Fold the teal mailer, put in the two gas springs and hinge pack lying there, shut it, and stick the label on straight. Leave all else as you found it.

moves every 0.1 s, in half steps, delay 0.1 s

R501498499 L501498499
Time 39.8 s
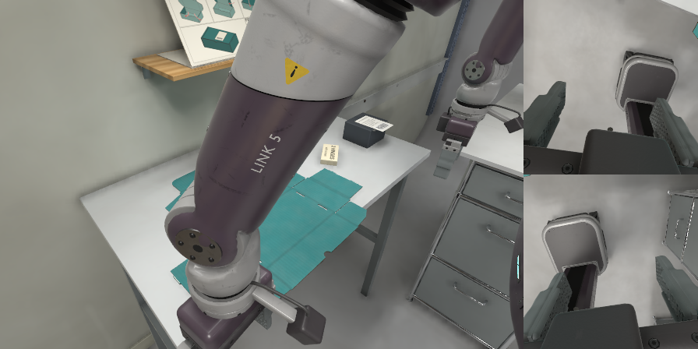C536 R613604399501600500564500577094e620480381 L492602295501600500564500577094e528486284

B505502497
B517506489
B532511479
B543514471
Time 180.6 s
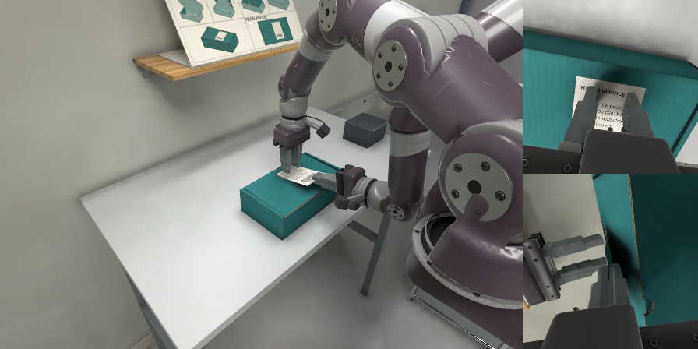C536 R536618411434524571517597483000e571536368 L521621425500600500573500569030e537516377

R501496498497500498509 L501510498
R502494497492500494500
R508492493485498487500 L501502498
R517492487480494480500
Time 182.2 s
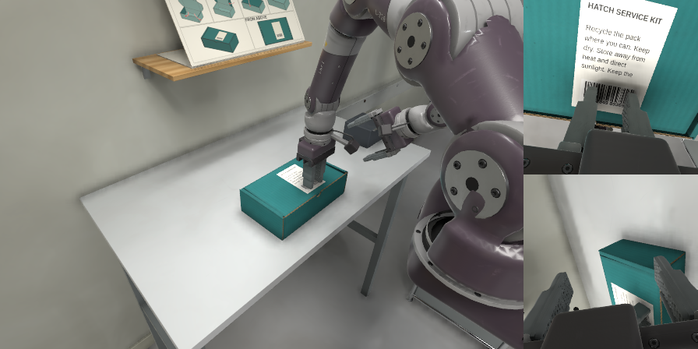C536 R569603432447564556544577454090e598498397 L535624410500600500573500569030e544507374

R541486539
R517492515
R502496501501502498500
R498498499
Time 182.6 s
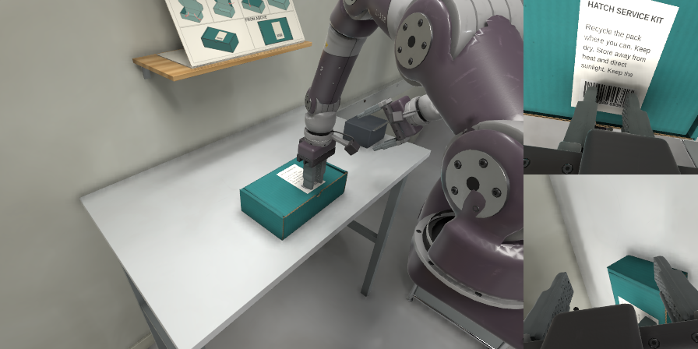C536 R576600439447564555544577453090e608494404 L535624410499600500573500569030e544507374

hold
L501498496
L498462493
L488426486500500500513
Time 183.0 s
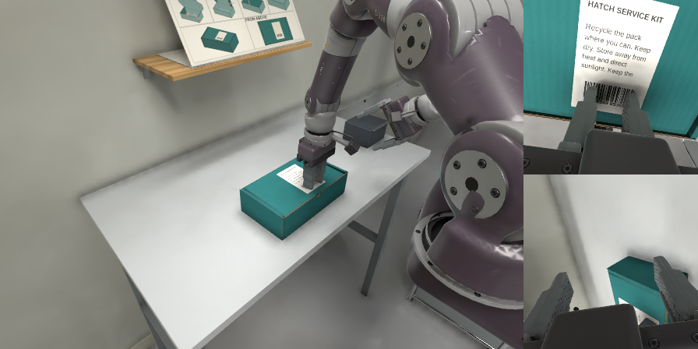C536 R576600439448565556544576453090e608494403 L535623410500600500573501569030e544507374

L464426464503500502500
L442450440505500504512
L426466429504500505500
L421472428504500505512
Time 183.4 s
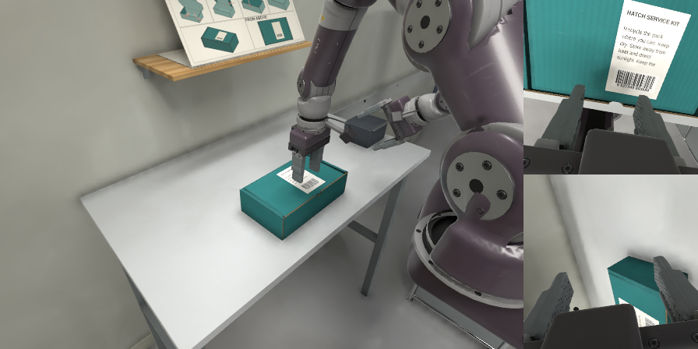C536 R576600439448564556544577453090e608494403 L526611402498600502573500569055e541496366

L421476428505500506500
L424476427505500506511
L425474426505500506500
L423474426505500506512
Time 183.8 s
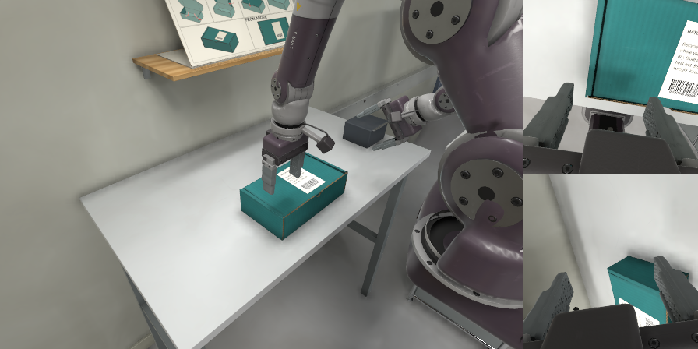C536 R576600439448564556544576453090e608494403 L510606387495600506573499568078e532488355

L423474426504500508500
L429476431502498507500
L454484454
hold
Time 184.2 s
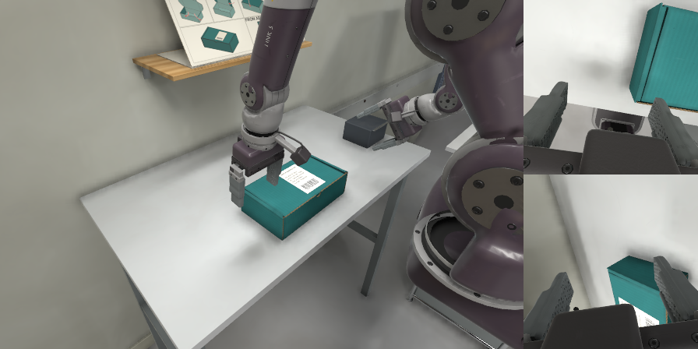C536 R576600439448564556544576453090e608494403 L496601373491599510572500569090e525483344

hold
L500498500
hold
hold
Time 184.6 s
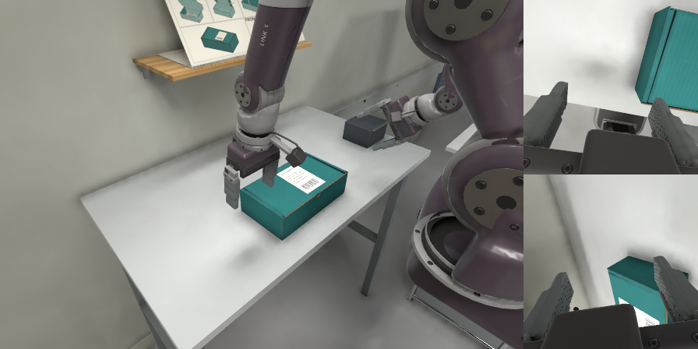C536 R576600439448564556544576453090e608494403 L495601373490599510572500569090e524483342

hold
hold
hold
hold
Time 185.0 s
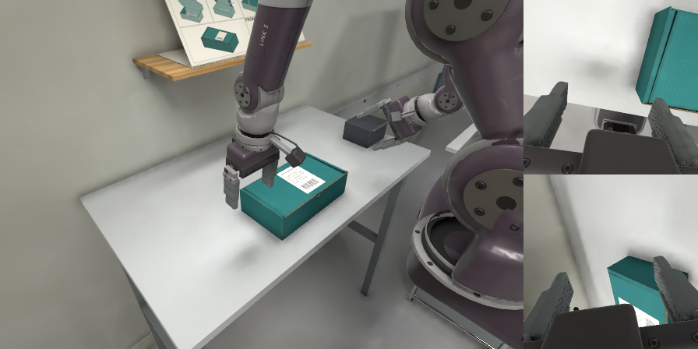C536 R576600439448564556544576453090e608494403 L494601372490599509572500569090e524483342

hold
hold
hold
hold
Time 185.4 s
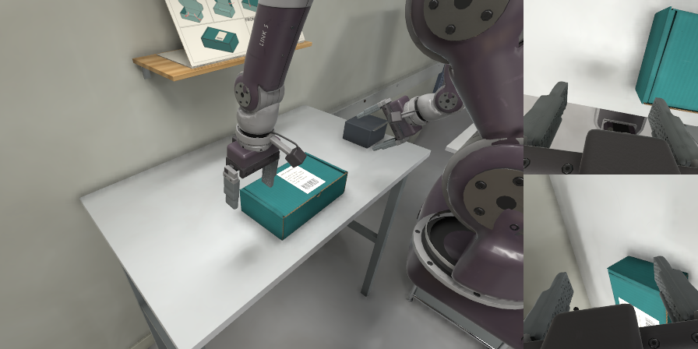C536 R576600439448564556544576453090e608494403 L494601373490599509572500569090e524483342

hold
hold
hold
hold
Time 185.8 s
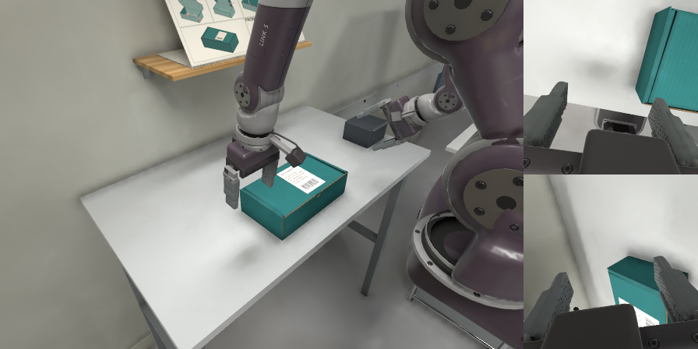C536 R576600439448564556544576453090e608494403 L494601372490599509572500569090e524483342

done
